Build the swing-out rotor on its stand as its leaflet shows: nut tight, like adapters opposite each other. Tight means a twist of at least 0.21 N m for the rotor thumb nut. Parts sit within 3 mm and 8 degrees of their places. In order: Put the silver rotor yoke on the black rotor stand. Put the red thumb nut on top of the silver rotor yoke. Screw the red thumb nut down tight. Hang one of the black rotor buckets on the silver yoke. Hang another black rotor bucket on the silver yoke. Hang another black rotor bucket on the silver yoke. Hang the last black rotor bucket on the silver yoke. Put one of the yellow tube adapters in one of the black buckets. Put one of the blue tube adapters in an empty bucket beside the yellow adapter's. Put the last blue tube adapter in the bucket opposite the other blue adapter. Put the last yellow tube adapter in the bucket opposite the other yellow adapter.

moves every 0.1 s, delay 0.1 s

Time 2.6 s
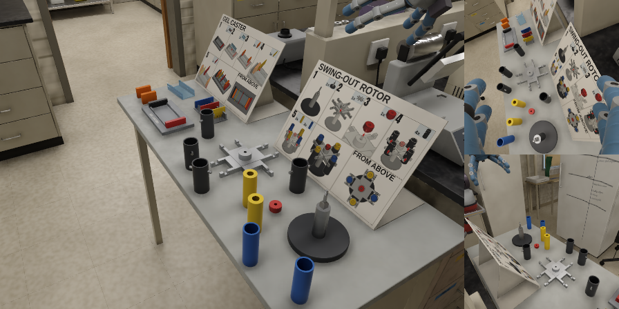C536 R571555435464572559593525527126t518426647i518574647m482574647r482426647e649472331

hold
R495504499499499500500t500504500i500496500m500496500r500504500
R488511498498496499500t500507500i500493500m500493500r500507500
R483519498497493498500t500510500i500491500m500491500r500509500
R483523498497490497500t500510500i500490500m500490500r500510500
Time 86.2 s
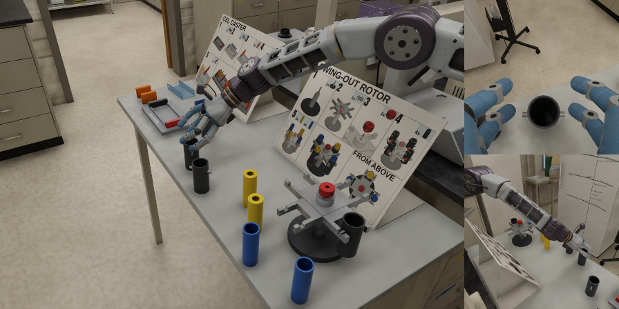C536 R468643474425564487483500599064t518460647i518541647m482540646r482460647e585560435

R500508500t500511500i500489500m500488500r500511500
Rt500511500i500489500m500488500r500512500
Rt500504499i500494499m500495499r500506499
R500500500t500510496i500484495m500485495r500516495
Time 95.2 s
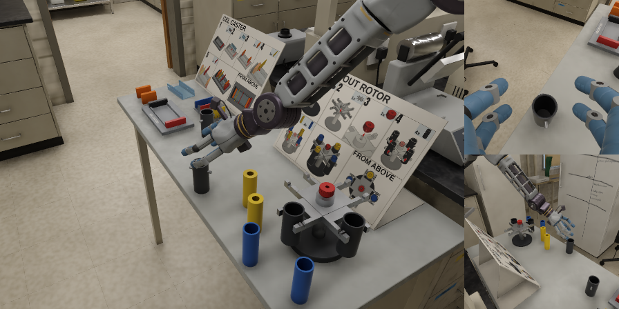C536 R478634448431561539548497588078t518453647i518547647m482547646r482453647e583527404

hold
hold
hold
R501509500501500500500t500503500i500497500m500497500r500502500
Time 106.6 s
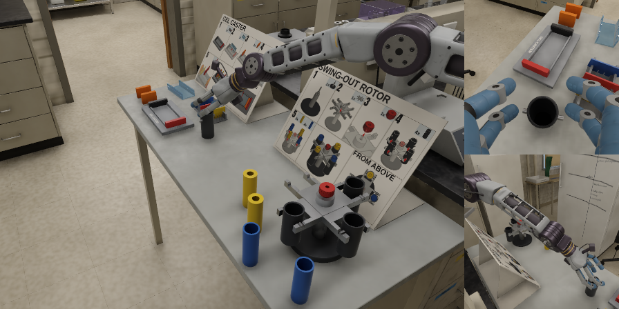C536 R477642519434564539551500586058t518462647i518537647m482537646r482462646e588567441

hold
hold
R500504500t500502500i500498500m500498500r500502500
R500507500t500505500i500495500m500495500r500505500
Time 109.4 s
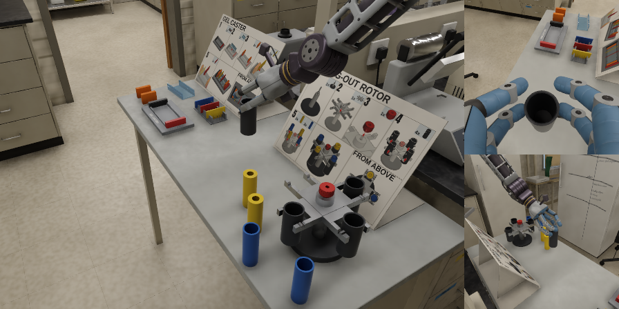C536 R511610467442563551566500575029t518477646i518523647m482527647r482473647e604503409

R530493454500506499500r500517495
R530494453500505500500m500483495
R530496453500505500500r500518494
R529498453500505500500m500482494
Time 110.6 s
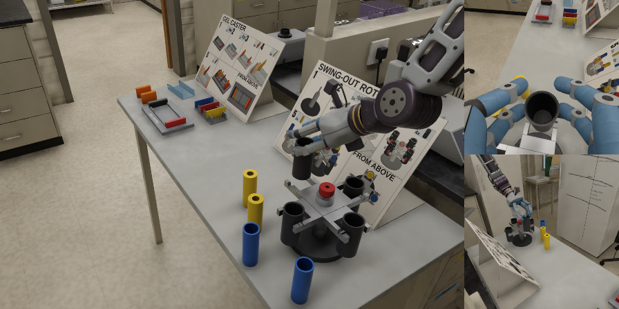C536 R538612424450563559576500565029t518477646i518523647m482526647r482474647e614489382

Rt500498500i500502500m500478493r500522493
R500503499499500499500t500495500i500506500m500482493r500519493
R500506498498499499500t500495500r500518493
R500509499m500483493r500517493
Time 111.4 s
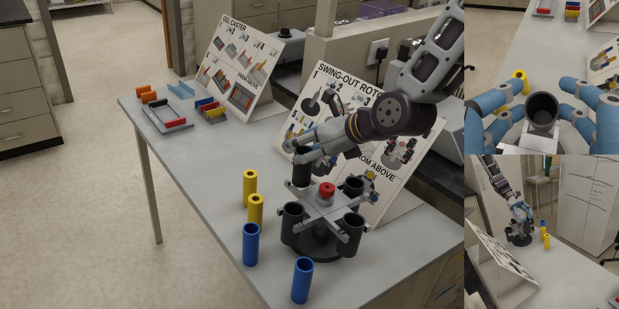C536 R538618424450565558576500565041t518472647i518528647m482527646r482473646e610492383

R500527500
R500525500m500485496r500515496
R500519500
R500515499m500486496
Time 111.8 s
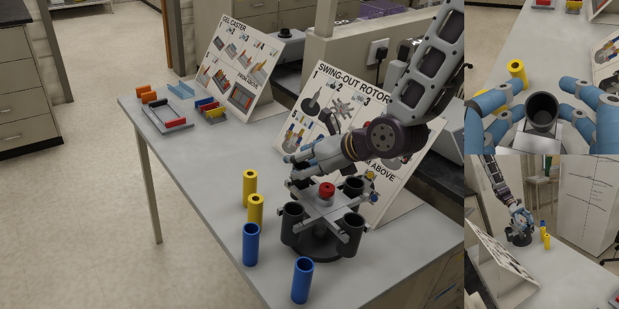C536 R538629424450565558576500565041t518472647i518528647m482527646r482473646e602499384

R500512500r500514496
R500509500
R500507500m500487497
Rr500513496
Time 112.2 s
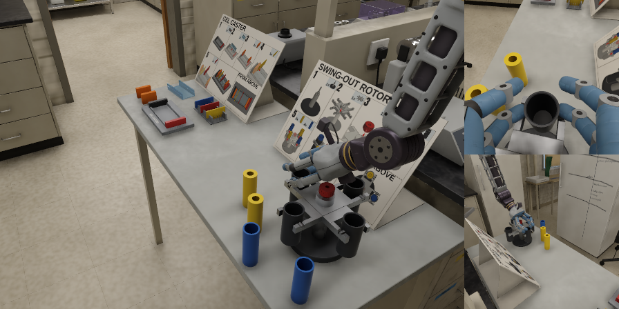C536 R538634424450565558576500565041t518472647i518528647m482527646r482473646e598503385

Rr500513497
Rm500488497
Rr500512497
Rt500499500i500501500m500489497r500511497
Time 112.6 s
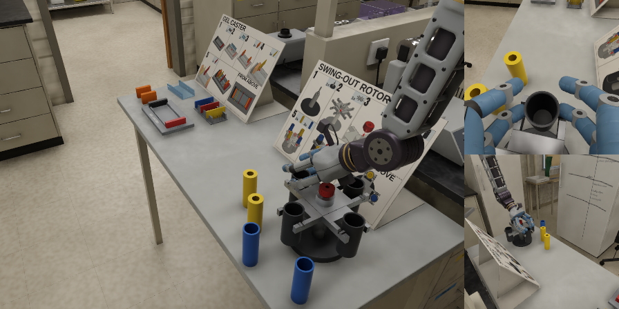C536 R538634424450565558576500565041t518472647i518528647m482527646r482473646e597503385

Rt500496500i500504500m500493498r500507498
Rt500492500i500508500m500498499r500502499
Rt500492500i500508500m500501499r500499499
Rm500503499r500497499
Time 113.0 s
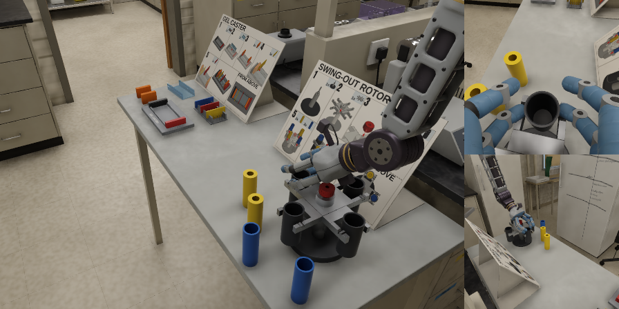C536 R538634424450565558576500565052t518466647i518534647m482528646r482472646e597503385

Rm500504500r500496500
Rm500506501r500494501
Rm500507501r500493501
Rm500506501r500494501
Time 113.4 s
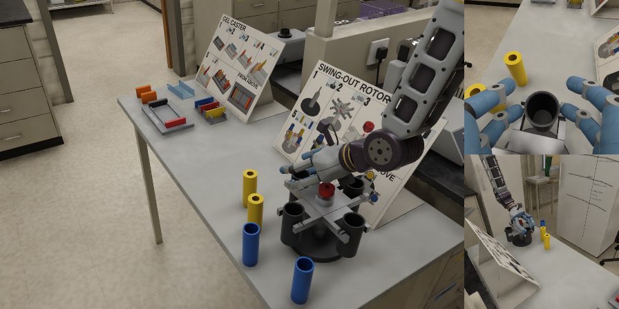C536 R538634424450565558576500565059t518462646i518537647m482533646r482467646e597503385

R500500500500499500500m500505501
R499491500t500497500i500504500m500506500r500495500
R497480499500498500500t500495500i500506500m500506500r500494500
R487477493499492499500t500495500
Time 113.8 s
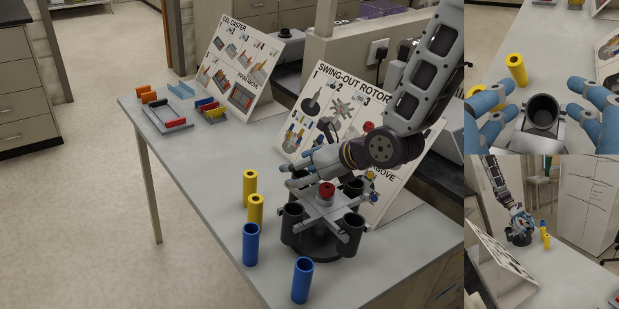C536 R538632424449565557575500566062t518461647i518539647m482540647r482461647e598502385

R473482488498486498500
R462492483498482498500
R459501481498479497500
R461509482498479497500
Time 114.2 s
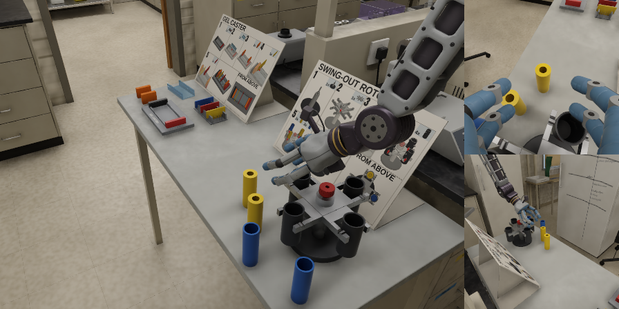C536 R525626418441567544560500580070t518457647i518543647m482543647r482457647e603498385

R464513484498480497500
R471517487499485498500
R480517491499489499500
R490512495
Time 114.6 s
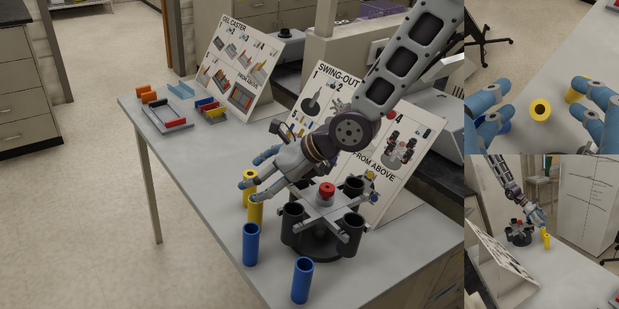C536 R511632411435571527538499593070t518457647i518543647m482543647r482457647e597503387

hold
R500500499500499500500
R500500500
Rt500501500
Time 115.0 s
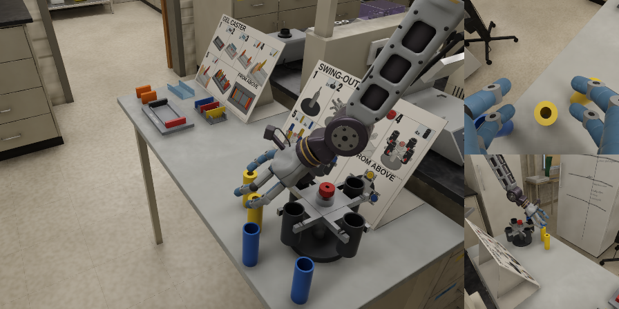C536 R510634411434571524534500594070t518457647i518543647m482543647r482457647e595506388

R501506502t500504500i500496500m500496500r500504500
R502514503t500507500i500493500m500493500r500507500
R502519503t500510500i500490500m500490500r500510500
R501518502t500511500i500489500m500489500r500511500
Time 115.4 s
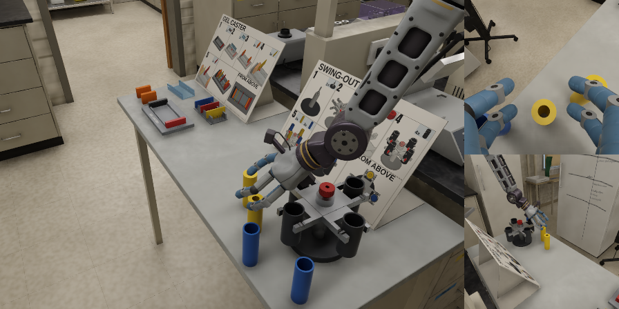C536 R510638411434571524534500594060t518462647i518538647m482538647r482462647e593508389

R501513501t500511500i500489500m500488500r500512500
R500509500t500511500i500488500m500488500r500512500
R500504500t500501500i500498500m500498500r500502500
Rt500508498i500488497m500488497r500511497
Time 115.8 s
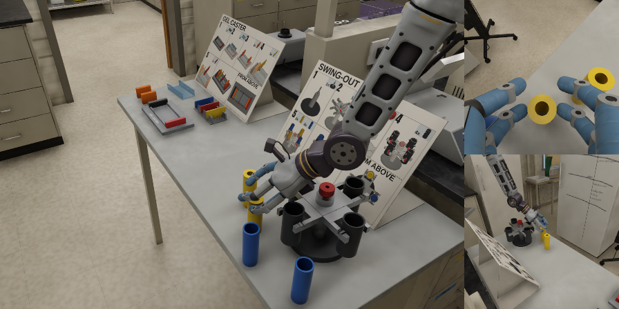C536 R510642412434571524534500594033t518476647i518525647m482525647r482475647e590512390

Rt500516494i500477491m500477491r500523491
Rt500524490i500467484m500466484r500534484
Rt500516493i500477489m500468485r500532485
Rt500504498i500493497m500472488r500529488
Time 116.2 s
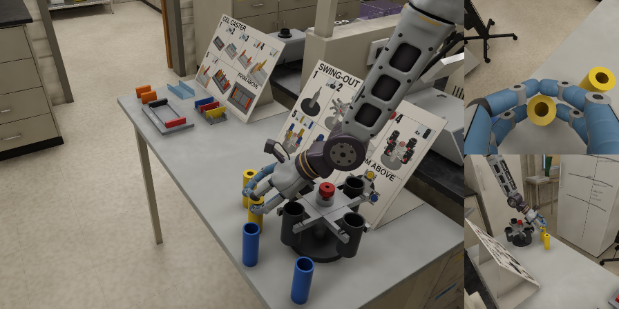C536 R510643412434571524534500594000t518492641i518503638m482522645r482477646e590512390

Rt500501500i500499501m500477491r500524491
Rt500498501i500503502m500481493r500520493
Rt500497502i500505503m500484495r500517495
Rt500496502i500506503m500486496r500515496
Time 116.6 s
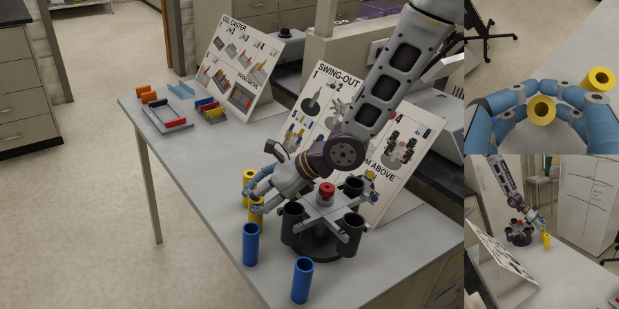C536 R510643412434571524534500594000t518490642i518505640m482522645r482477646e590512390

R500492500t500496501i500506502m500488496r500513496
R500479500t500496501i500505501m500489497r500512496
R501464499i500504501m500490497
R501453499500499500500t500501500i500499500m500487496r500514495
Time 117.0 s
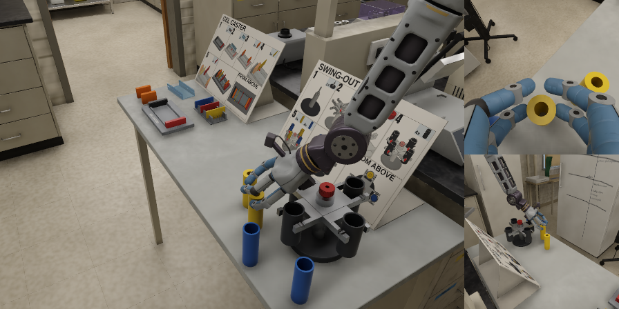C536 R510637412434571524534500594010t518485644i518512643m482523646r482476646e592509390

R503448497500496500500t500504499i500494498m500482494r500519494
R507448494500495500500t500505498i500492497m500480493r500520493
R513451488500494500500i500495498m500481494
R519455482500493500500t500499500i500501500m500483495r500517494
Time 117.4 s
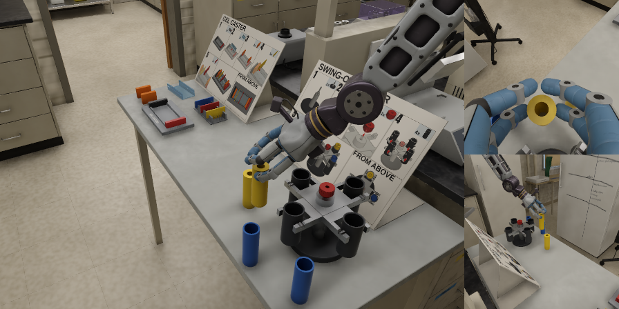C536 R513616410432571521529500596001t518489642i518506641m482523646r482477646e606496388

R526464477500493500500t500497501i500504501m500485495r500515495
R531476472500494500500t500496502i500505502m500487496r500514496
R529490473500495500500i500504502m500488496r500513496
R522504479t500499500i500502501m500487496r500514496
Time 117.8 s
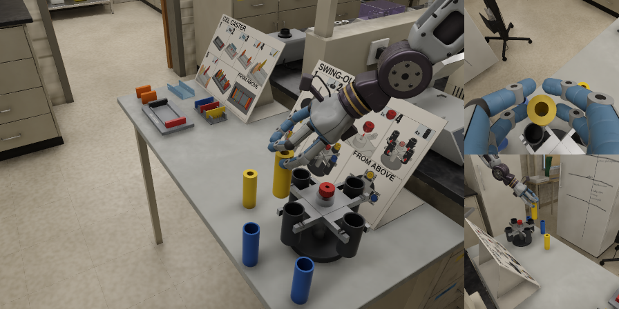C536 R524602399430570515520500598007t518486644i518510642m482523646r482477646e623484383

R512509488500498499500
R505506494
R501501499t500501500i500498499m500485495r500516495
Rt500503499i500496498m500483494r500518494
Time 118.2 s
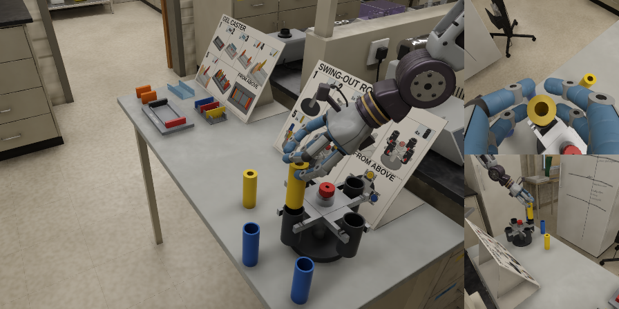C536 R529605394430571513517499598009t518486643i518511643m482523646r482477646e626483381

Rt500503499i500495498m500482494r500519493
Ri500497499r500518494
Rt500499500i500501500m500484494r500517494
R501503500499500500500t500497501i500505502m500487496r500513496
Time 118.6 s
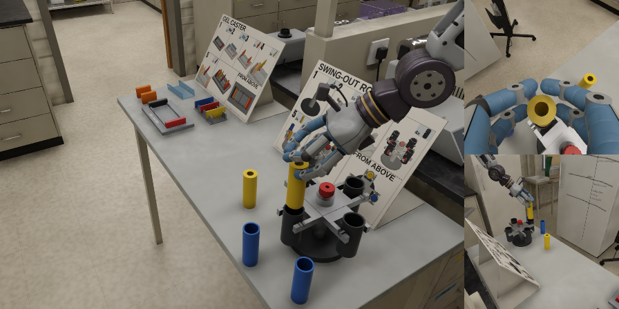C536 R528605394431571513517499598002t518489642i518507641m482523646r482477646e626483381

R501506500t500492503i500511504m500495499r500505499
R501509500499500501500t500489504i500515505m500501501r500499500
R500510500t500491503i500513504m500502501
R500512500
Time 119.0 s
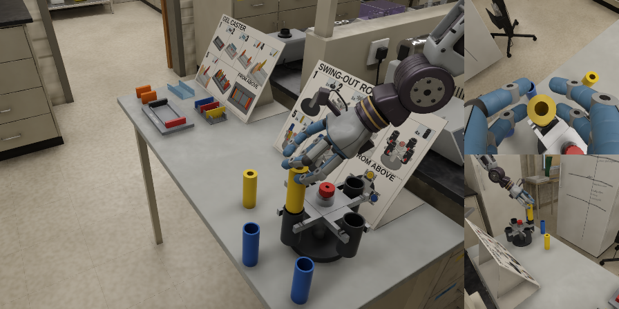C536 R529607394430570512518501598024t518479646i518519645m482524647r482475647e624484381

R500515500
R500521500
R500527500
R500531500
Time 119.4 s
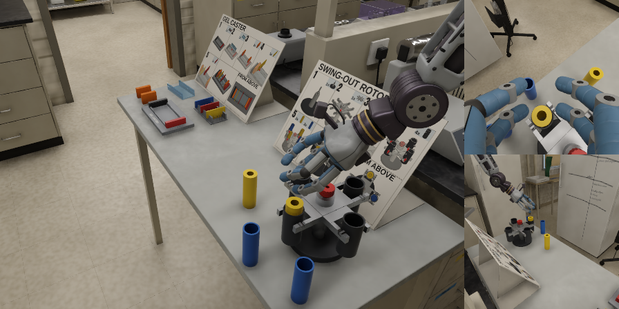C536 R529615395430570512518501598032t518476647i518524647m482525647r482476646e618487382

R500531500
R500526500
R500520499
R500514499
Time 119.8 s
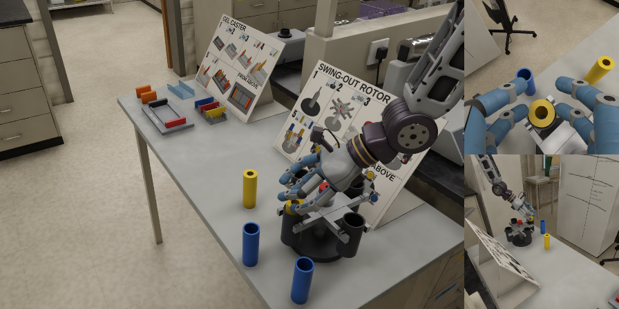C536 R529627395430570512518501598032t518476647i518524647m482525647r482476646e607494383

R500509500
R500505500m500499500r500500501
hold
R500500500m500499499
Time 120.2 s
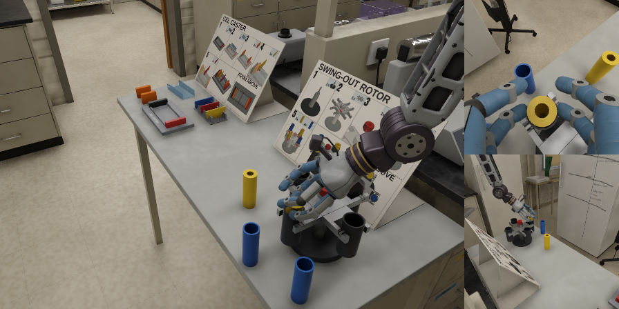C536 R528630394430570512518501598032t518476647i518524647m482525647r482475647e604497384

hold
Rt500499500
Rt500496500i500504500m500503500r500497499
Rt500492500i500508500m500507500r500493499
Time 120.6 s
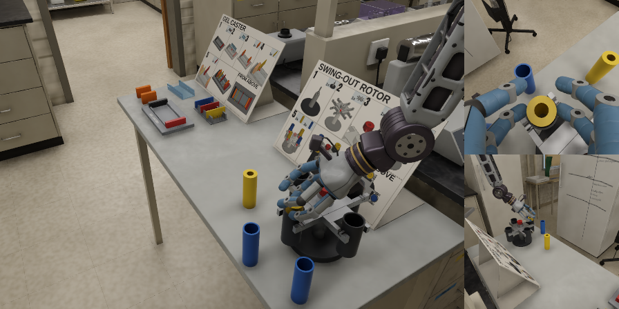C536 R529630394430570512518501598033t518475647i518524647m482525646r482475647e604497383

Rt500492500i500508500m500508501r500492500
Ri500506500m500506500r500494500
hold
hold
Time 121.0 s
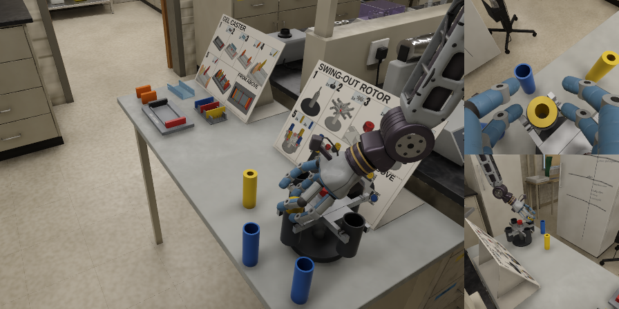C536 R529630394430570512518501598050t518467647i518533647m482533647r482467647e604497384

hold
hold
hold
hold
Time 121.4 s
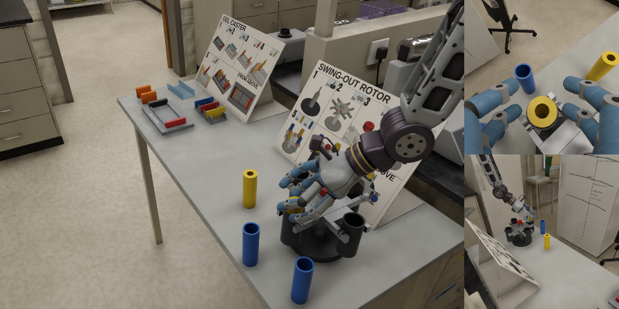C536 R529630394430570512518501598051t518467647i518533647m482533646r482466647e604497384

hold
hold
hold
R500490500500502500500
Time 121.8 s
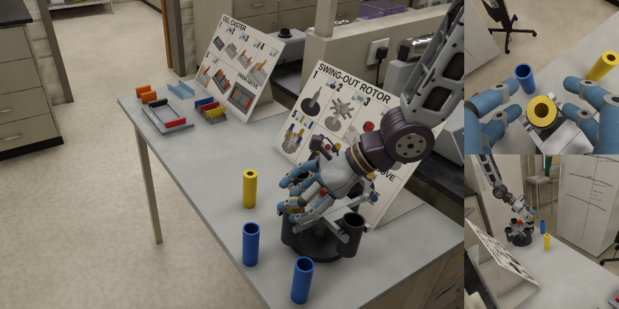C536 R529630394430570512518501598051t518467647i518533647m482533646r482466647e604497384

R499481500500505500500
R497480499500508500500
R494487498500512500500
R494491497501513501500
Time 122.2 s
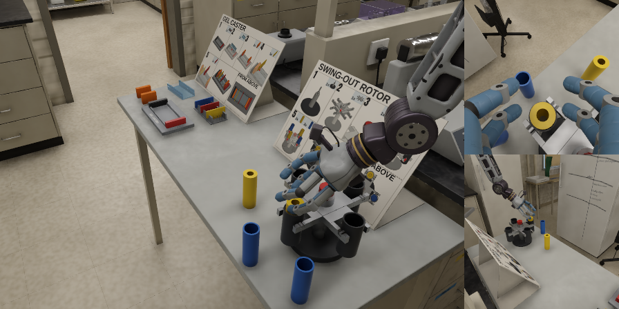C536 R528624395431570518526501597051t518467647i518534647m482533646r482466647e608493381

R492493497501514501500
R491495497501514501500
R491496496501514501500
R491498497501514501500
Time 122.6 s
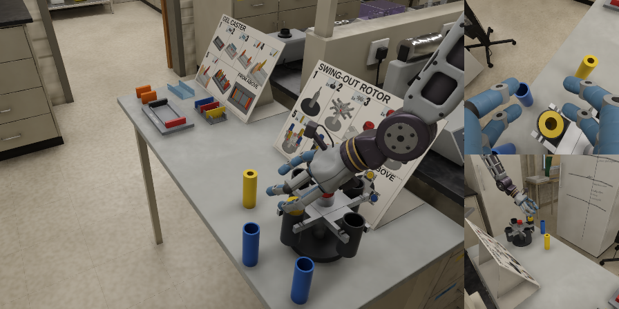C536 R524621394435569532545501589051t518467647i518534647m482533646r482466647e608493375

R490499497501515501500
R489500497501516501500
R489500496501517501500
R488501496501519500500
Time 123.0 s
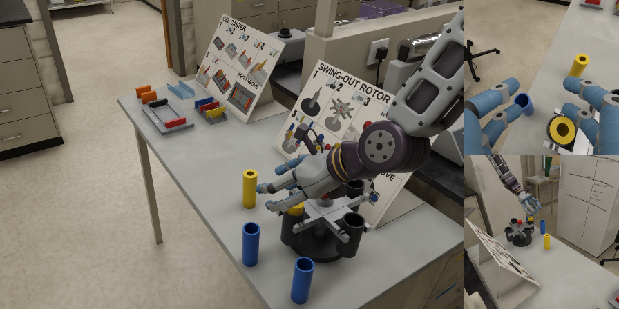C536 R520620393443568546563500577051t518467647i518534647m482533646r482466647e605496369

R487502496501521501500
R485504496501523501500
R484505495501525501500
R483508494502526501500
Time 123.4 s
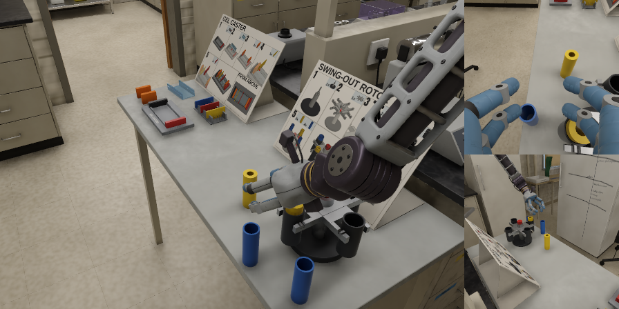C536 R515621392460566563584500554051t518467647i518534647m482533646r482466647e598503363

R483511495502526500500
R486513496502523500500
R491512497501517500500
R495508499501509500500
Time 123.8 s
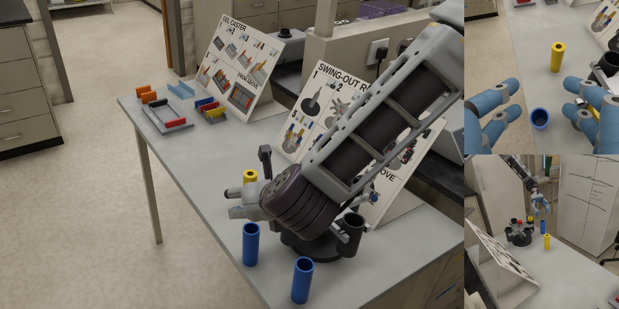C536 R509626390484565575598500522051t518467647i518534647m482533646r482466647e586518358

hold
hold
hold
R500515500500500501500
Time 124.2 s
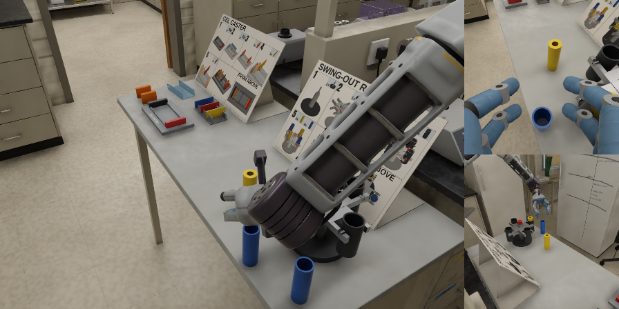C536 R508627390488564576599499517051t518467647i518534647m482533646r482466647e583522357

R500529500
R500533500
R500526500
R500516500
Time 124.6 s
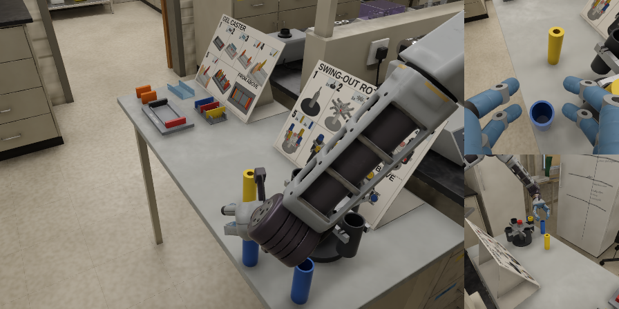C536 R508637390487564576599500516051t518467647i518534647m482533646r482466647e580528356

R500506500
hold
hold
R500504500t500501500i500499500m500499500r500501500
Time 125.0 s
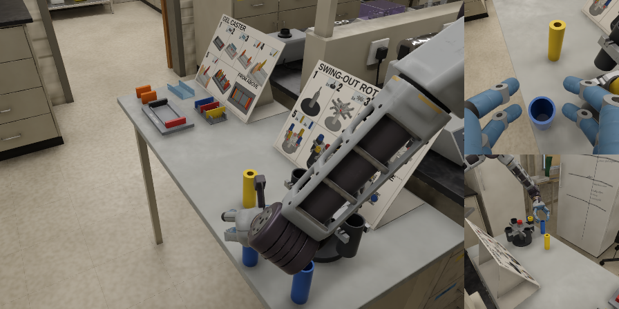C536 R508640390487564576599500517051t518467647i518534647m482533646r482466647e579531356

R500507500t500505500i500495500m500496500r500505500
R500506500t500508500i500492500m500492500r500508500
Rt500510500i500489500m500490500r500510500
Rt500505500i500495500m500490500r500510500
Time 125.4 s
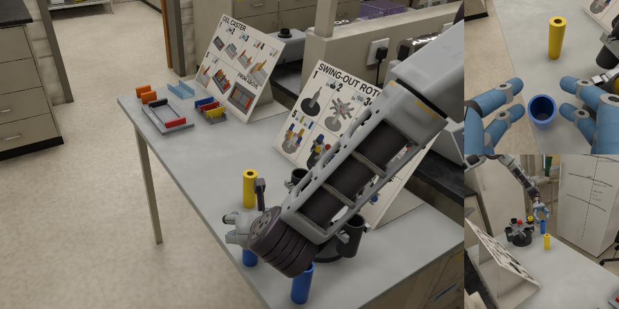C536 R508642390487564576599500517039t518473647i518528647m482528646r482472647e578532356

Rt500505500i500495500m500495500r500505500
Rt500503499i500496499m500496499r500504499
Rt500510497i500486495m500486495r500514495
Rt500515494i500477491m500476491r500524491
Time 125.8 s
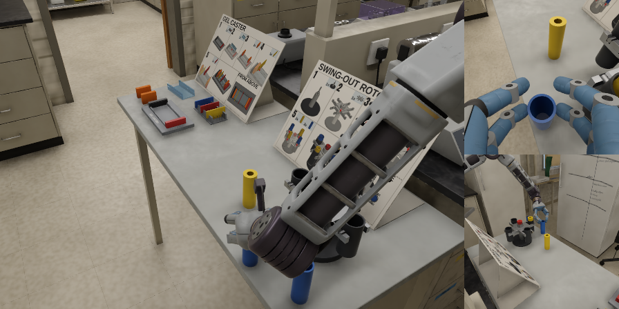C536 R508642390487564576599500517025t518479646i518521646m482524647r482476647e578532356

Rt500514494i500479491m500475490r500526489
Rt500506497i500491496m500478491r500523491
Rt500489505i500516507m500496500r500503500
Ri500516507r500504501
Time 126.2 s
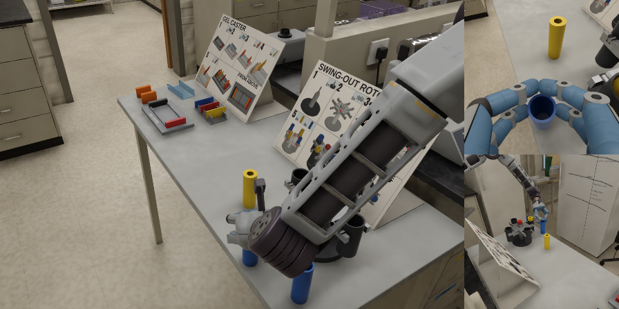C536 R508642390487564576599500517000t518491642i518504640m482523646r482477646e578532356

Rm500495500r500505500
Rm500493500r500507500
Rm500492499r500507498
Rm500491499r500508498
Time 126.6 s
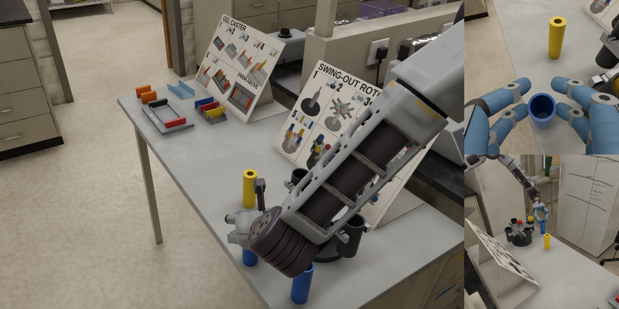C536 R508642390487564576599500517022t518481647i518519646m482524648r482476648e578532356

Rm500491498r500509498
Rm500490498r500509498
R500496500m500489497r500510497
R500484500r500511497
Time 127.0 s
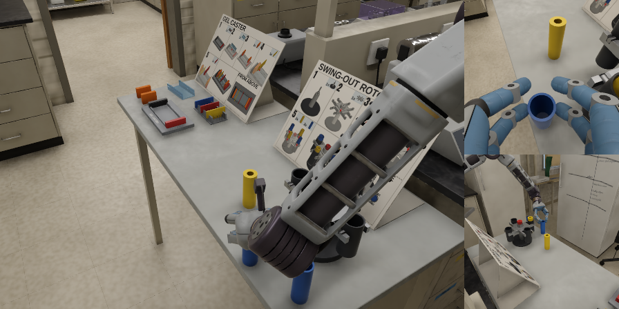C536 R508642390487564576599500517023t518481647i518519646m482523648r482477648e578532356

R500469501500499500500m500488496r500512496
R501455501500496500500
R503449502500493500500m500487496r500513496
R505446505500489500500
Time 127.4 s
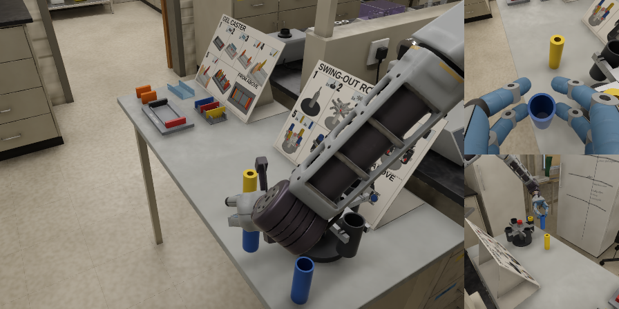C536 R509628390484564575598500521023t518481647i518519646m482523648r482477648e583523357

R509448511500485500500m500486495r500514495
R516451518500483500500m500485495r500515495
R521458524500482500500m500485494
R526468531501482500500m500484494r500516495
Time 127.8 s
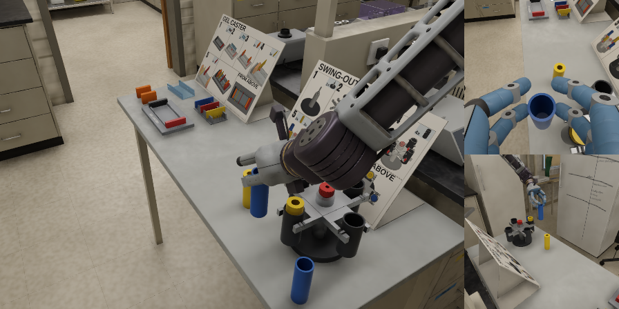C536 R513606395468564570591500542023t518480647i518519646m482523648r482477647e598503362

R530479535501483500500
R531491535500484500500m500483494r500517494
R529499532500486500500r500518494
R525504529500488500500m500482494
